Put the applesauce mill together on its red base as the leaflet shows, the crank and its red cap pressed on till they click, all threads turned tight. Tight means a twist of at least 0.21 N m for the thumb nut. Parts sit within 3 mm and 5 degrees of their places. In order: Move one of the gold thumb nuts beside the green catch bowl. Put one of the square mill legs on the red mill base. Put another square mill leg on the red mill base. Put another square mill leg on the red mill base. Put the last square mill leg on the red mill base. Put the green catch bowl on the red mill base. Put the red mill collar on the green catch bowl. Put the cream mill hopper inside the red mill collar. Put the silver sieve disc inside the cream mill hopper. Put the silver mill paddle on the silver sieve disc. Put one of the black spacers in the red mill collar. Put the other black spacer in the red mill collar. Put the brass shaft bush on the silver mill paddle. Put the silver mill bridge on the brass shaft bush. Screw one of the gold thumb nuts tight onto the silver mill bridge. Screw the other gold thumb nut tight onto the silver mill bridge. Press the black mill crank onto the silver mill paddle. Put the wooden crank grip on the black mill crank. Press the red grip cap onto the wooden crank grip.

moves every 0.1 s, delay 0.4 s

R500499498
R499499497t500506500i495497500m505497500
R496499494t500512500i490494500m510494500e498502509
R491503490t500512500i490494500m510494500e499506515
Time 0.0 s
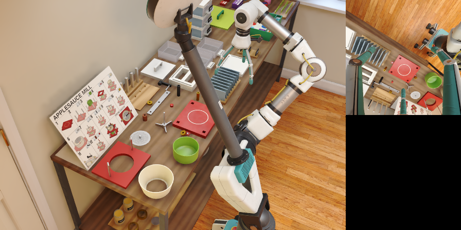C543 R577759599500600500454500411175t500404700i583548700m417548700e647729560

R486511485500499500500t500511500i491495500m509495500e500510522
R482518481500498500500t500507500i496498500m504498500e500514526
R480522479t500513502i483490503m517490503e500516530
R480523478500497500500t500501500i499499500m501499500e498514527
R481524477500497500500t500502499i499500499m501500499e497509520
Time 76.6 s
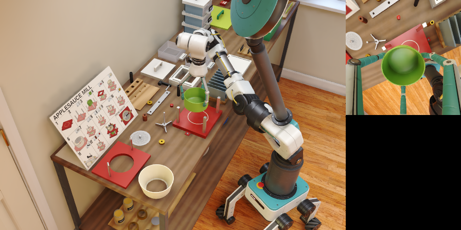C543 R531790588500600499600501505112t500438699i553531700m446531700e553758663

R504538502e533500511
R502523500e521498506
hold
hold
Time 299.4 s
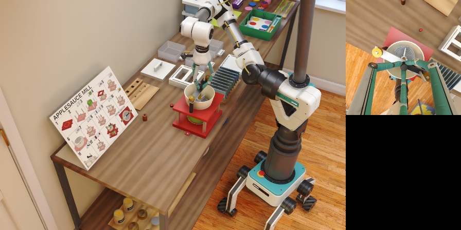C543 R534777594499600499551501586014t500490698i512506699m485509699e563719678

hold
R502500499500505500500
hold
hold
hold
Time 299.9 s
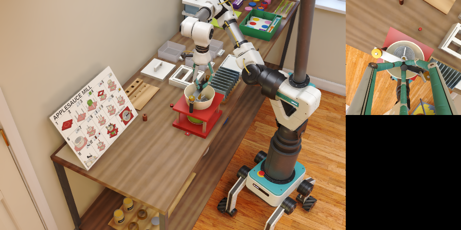C543 R534778594499600499555501583014t500490698i512506699m485510699e564719678

hold
hold
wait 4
Ri484493494m516488493
hold
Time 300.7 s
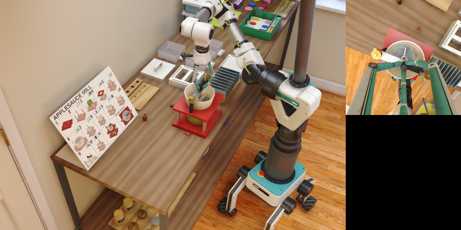C543 R534778594499600499558501582014t500490698i512505698m485510699e564718678

Rt500508497i488495496m512491495
Rt500503499i496498499m504497499
Rt500499500i501500500m500501500
Rt500499500m499501500
Rt500499500i501501500m498501500
Rt500498500i501501500m498501500
Rt500492500i505503500m495502500
Rt500490501i505504500
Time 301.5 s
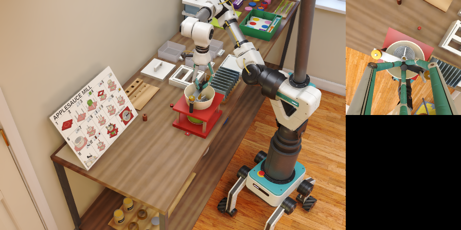C543 R534778594499600499558501582018t500488698i514506699m484510700e564718678

Ri504504500m498500500
R501499500
R501498500
R501489500
R501479499
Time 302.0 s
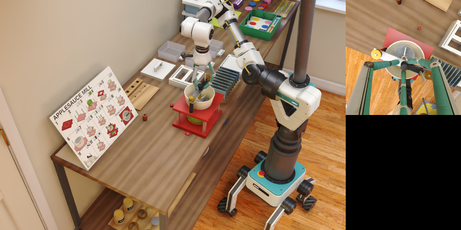C543 R534778594499600499558501582032t500479699i519510699m479513700e564718678

R497475497
R490476493
R474481487
R459486482t500499500
R447498481500499500500
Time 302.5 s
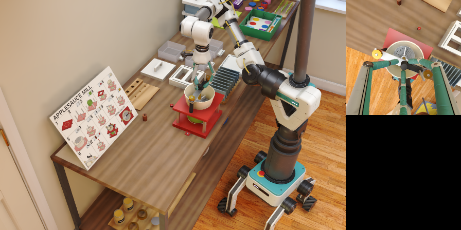C543 R534776594500600499558501582033t500477699i520511699m479512700e565717678

R442510485
R442525492500499501500
R444535498500498501500t500499500i502501500m499501500
R448542503500498501500
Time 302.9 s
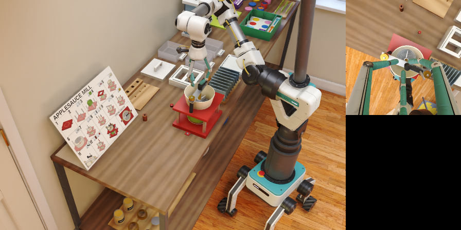C543 R527769591500600500558501582033t500477699i520511699m479512700e562712672

R451546506500497501500e473520494
R452549508500497501500
R453550510500496501500
R454550510500496501500
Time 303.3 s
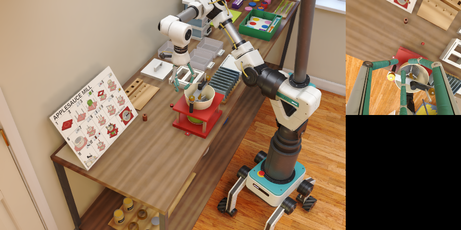C543 R509775588500600500557500582035t500476699i520512699m479512700e553712665

R454550511500495501500
R454549511500495501500
R454548511500494501500
R457545510500495501500
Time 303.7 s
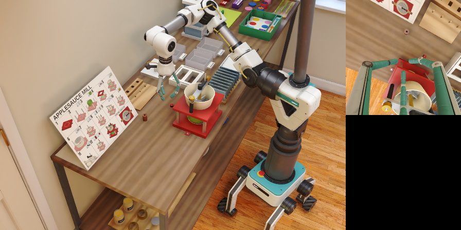C543 R492790590500600500554500584037t500475699i522512699m478513700e544718663

R462540508500496502500
R475532506
R487523503
R495514501500499501500
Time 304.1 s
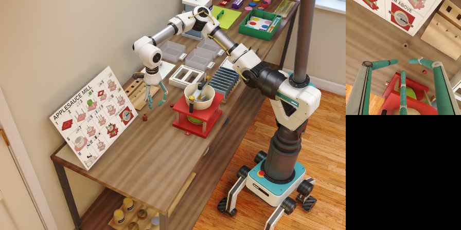C543 R477806593501600500549500587037t500475699i522512699m478513700e536726660

hold
hold
hold
hold
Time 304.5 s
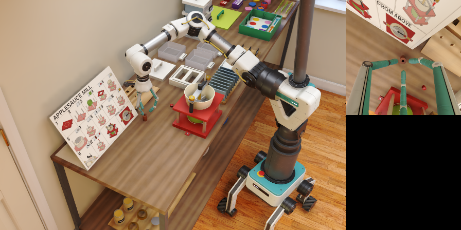C543 R467818595500600500546500589037t500475699i522512699m478513700e531730657

hold
hold
R503505500
R503512499501501500500
R503516499
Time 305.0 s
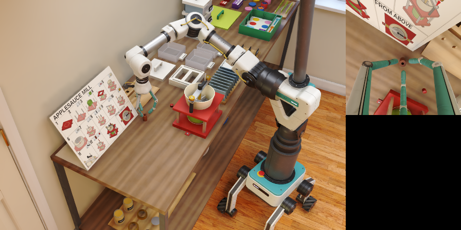C543 R466820595499600500545500589037t500475699i522512699m478513700e531731657

R502516499t500502500i498499500m503498500
R502511499500500500500t500504500i496498500m504497500
Rt500504500m504497500
R502502500t500504500i496498500m504497500
Rt500504500i496498500m505498500
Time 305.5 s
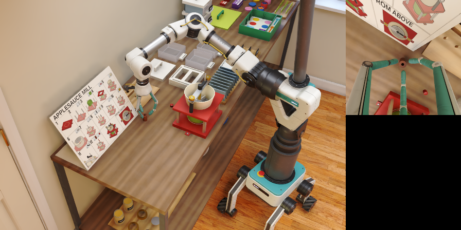C543 R467823595500600501546500589037t500475699i522512699m478513700e530732657

Rt500504500i496498500m505498500
Rt500504500i496498500m505498500
Rt500499500i501500500m500499500
Rt500503499i495497498m505496498
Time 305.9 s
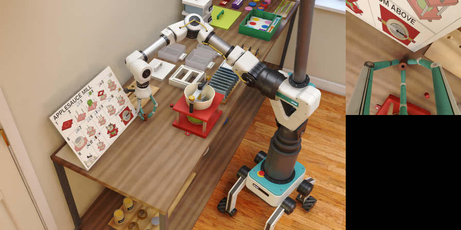C543 R467827595500600501546499589028t500480699i518510699m483510700e529733656

Rt500508497i490494496m510493495
Ri491495497m509495496
Rt500507498i493496498m508496497
Rm507495498
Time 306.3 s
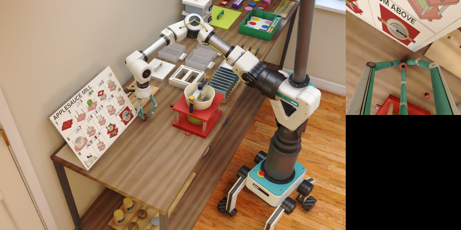C543 R467827595500600501546499589021t500483700i515509700m487508700e529733656

Ri492495497
Rm507494497
hold
Rt500507498m508494497
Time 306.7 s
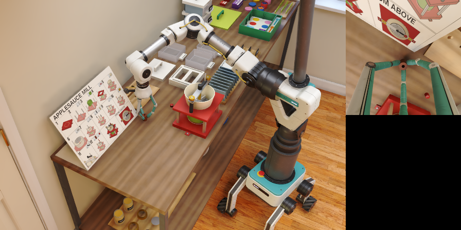C543 R467827595500600501546499589018t500484699i514508699m488508699e529733656

R502491500
R502478500t500508498m509494497
R508461500i491494497
R517447499
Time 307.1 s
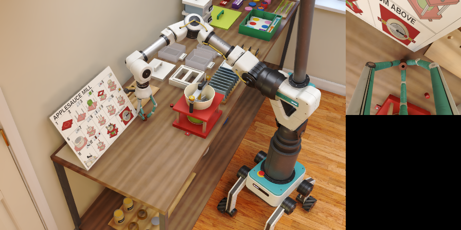C543 R467827595500600501546499589018t500484699i514508699m488507699e529733656

R528439499
R537437499
R543439500
R548441502
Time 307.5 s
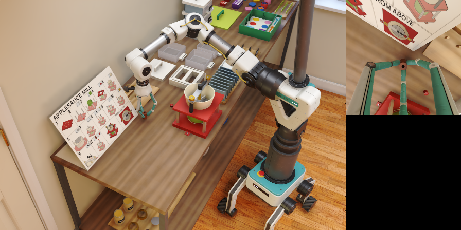C543 R467822595500600501546500589018t500484699i514508699m488508699e531731657

R550442503500501499500
R550442505i492494497m508493496
R550443507
R550444509
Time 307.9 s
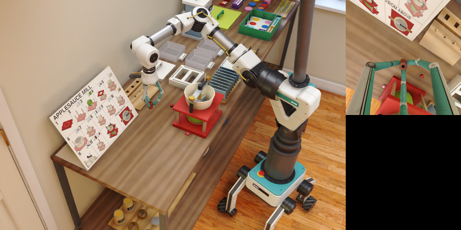C543 R477803594499600500546500589018t500484699i514508699m488508699e538725661

R552446511501501499500
R554448513
R557452514
R560456516500501500500e545484516
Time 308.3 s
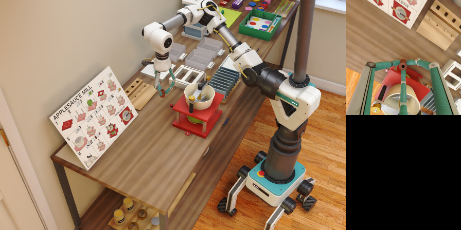C543 R492785596499600500547500588018t500484699i514508699m488507699e547719667

R563463517e550485517
R568470517500502500500
R567479515
R563487513
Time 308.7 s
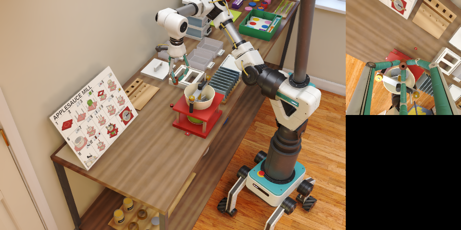C543 R506770599499600501547500588018t500484699i514508699m488507699e558715672

R550496510
R533504506
R517508503
R507507500501500499500m507493497
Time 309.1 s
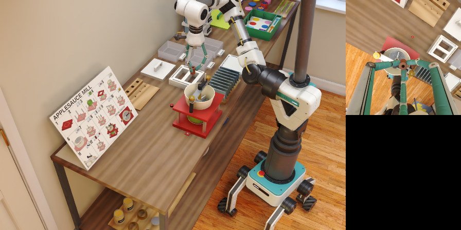C543 R526759604499600500548500587018t500484699i514508699m488507699e574711678

hold
hold
hold
hold
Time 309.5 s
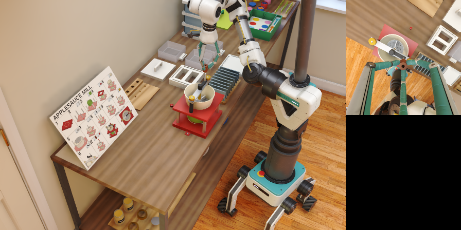C543 R541758607499600501549500587018t500484699i514508699m488507699e581714682

hold
hold
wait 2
R502503501498500501500
R502507502497500502500
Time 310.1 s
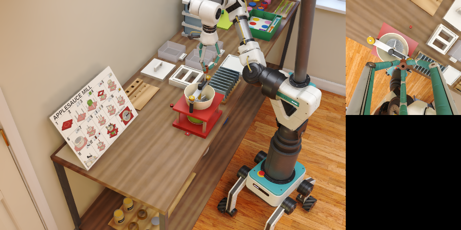C543 R542760607500600501549499587018t500483699i514508699m488507699e581714682

R502509502
R502509501
R502506500
hold
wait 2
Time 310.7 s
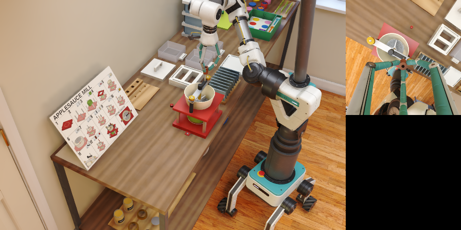C543 R542762607498600499549502587018t500483699i514508699m488507699e581717684

hold
R502512500
R502523500
R502528500e497516508
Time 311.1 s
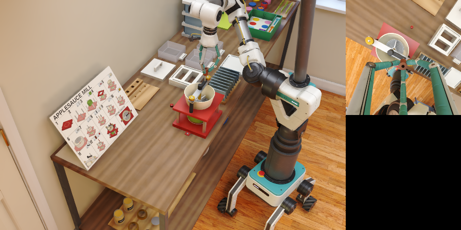C543 R542763607498600499549502587018t500483699i514508699m488507699e581718685

R501524500
R502515500
hold
hold
hold
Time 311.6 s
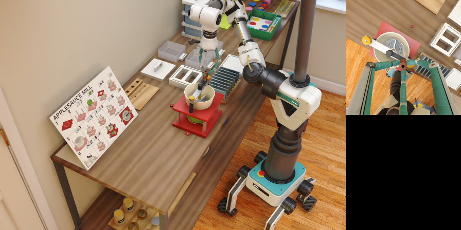C543 R542768607498600499549502587018t500483699i514508699m488507699e580721686

hold
Rt500504499i496497499m503497499
Rt500499500i500500501m500500501
Ri501500500m499500500
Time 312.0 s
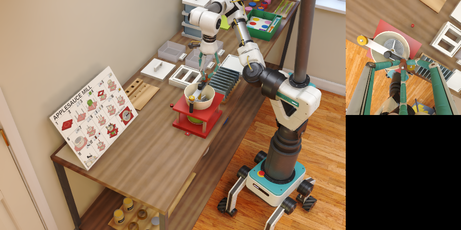C543 R542773608498600499549502587018t500483699i514508699m488507699e580723687

Rt500499500i501501500m499501500
Rt500498500i502501499m498501499
Rt500497500i503501500m498501500
Rt500497500i502501500m497502500
Ri502501500m496502500
Ri502501500
Ri501501500m498501500
R501493499
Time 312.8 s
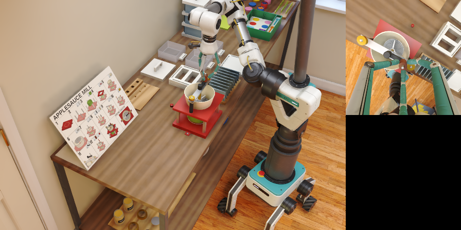C543 R542773608498600499549502587026t500479699i517509699m485509699e580723687

R501482499
R499474501
R496471504
R487474510500498500500
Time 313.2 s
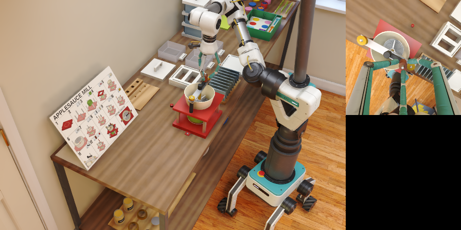C543 R542773608498600499549502587030t500478699i519510699m481511699e580723687

R474479517500497500500e494501499
R462491522500495500500e497499499
R454507524500493500500e492505501
R452524523501492500500e491506501
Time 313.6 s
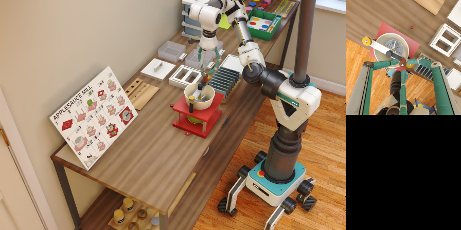C543 R541767608498600499549502587030t500478699i519510699m481511699e580720686

R453540519501491500500e488509501
R457551515501491500500t500502500i498499500m502499500e484514503
R462558511501490500500t500507498i493496498m508496498e480521505
R466562508501490500500t500500501i500500501m500500501
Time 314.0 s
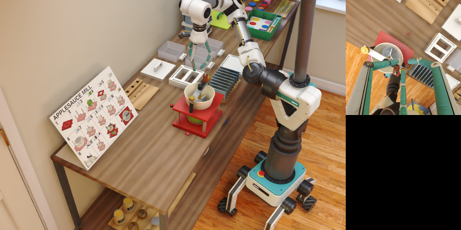C543 R529764615499600498544502590030t500478699i519510699m481511699e579720685

R470565506501491500500t500498501
R473566503500492501500
R476567502500493501500
R480568501500494501500
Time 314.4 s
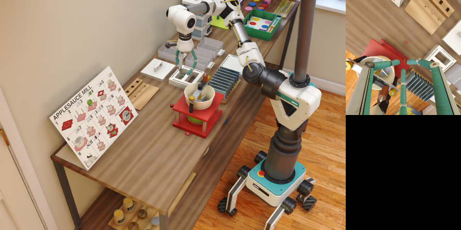C543 R515780620500600499535501594021t500483698i515508698m486508698e574724686

R483568500501495500500
R488562500501496500500
R493551499500497501500
R498535500
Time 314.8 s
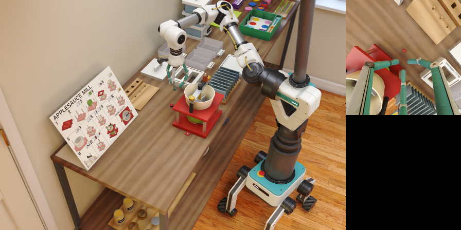C543 R506802621501600499526501597029t500479700i518510700m482510700e567731687

R501519500
hold
hold
R501499500500500500500
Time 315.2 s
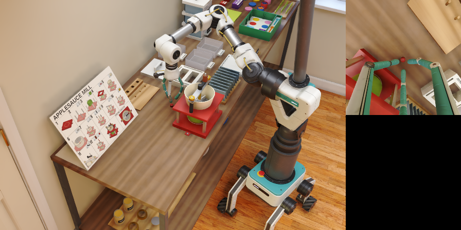C543 R501820621501600500522500598029t500479700i518510700m482510700e562737687

R501499500
hold
hold
R501504499
R500510498
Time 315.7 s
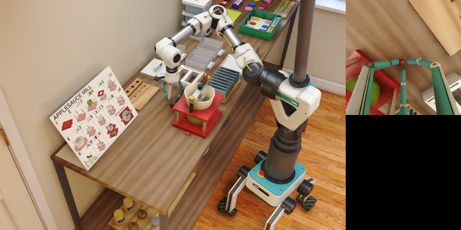C543 R501825621500600500521500598029t500479700i518510700m482510700e561737687

R500514498
R500514499t500504500i497498500m503498500
R501510499t500506500i495497500m505497500
Rt500506500i495497500m505497500
Rt500506500i495497500m505497500
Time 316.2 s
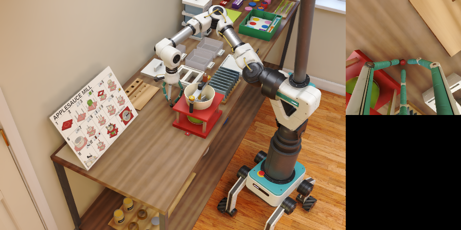C543 R501826621500600500521500598029t500479700i518510700m482510700e561738686

R501500500t500506500i495497500m505497500
Rt500501499i499500499m501499499
Rt500505498i494497497m507496497
Rt500508497i490494496m511494496
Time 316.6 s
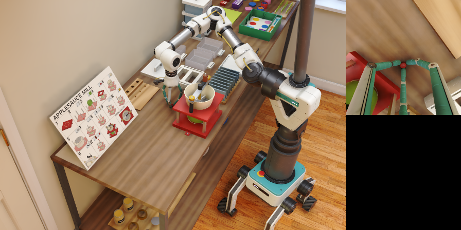C543 R501830621500600500521500598018t500485700i514508700m486508700e559738686

Rm510494496
hold
Ri490495497
hold
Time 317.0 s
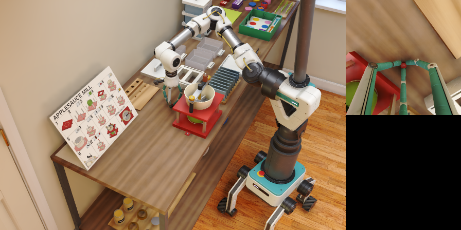C543 R501830621500600500521500598015t500487700i512507699m488507700e559739686

hold
R503484500
R504467499
R509448498e510493502
